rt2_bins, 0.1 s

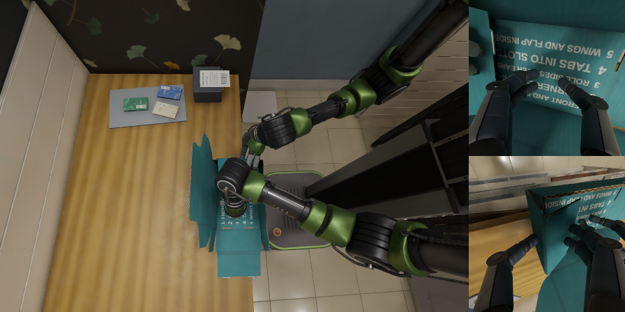R 407 -97 917, 30 35 -89, -4 93 36, 42, tips 0 -21 145, 12 42 148, -12 35 148. L 439 23 888, -11 -22 -97, 0 98 -22, 30, tips 0 26 147, 12 -21 147, -12 -21 147. Base. Camera 505 143 1675, -8 -33 -94, -100 6 7

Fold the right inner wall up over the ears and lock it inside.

0 128 128 128 128 128 128 199 128 128 128 128 128 128 128 128 128 128 128 128 128 128 128 166 128 127 128 128 128 128 128 128 128 128 128 128
